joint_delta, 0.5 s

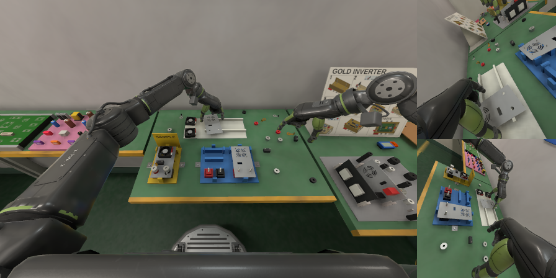R joints 90 80 -80 111 109 -65 -26, 422 -300 145, -1 0 -100, 57 82 0, 58, tips 15 -3 124, 15 97 125, 6 43 74, -9 40 66, -21 39 60. L joints 80 8 -76 46 101 -66 -49, 605 -20 49, 0 0 -100, -18 98 0, 61, tips 15 5 124, 15 -99 125, 7 -44 74, -10 -40 66, -21 -39 60. Torso joints 340. Base. Head 0 50. Camera 100 -2 500, 64 0 -77, 0 -100 0

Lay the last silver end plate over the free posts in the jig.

R500500500500500500500499t500500500i500501500m500500499r500500499l500500500 L470490502480490519476499t500500500i500500501m500500500r500500500l500499499 B500500500
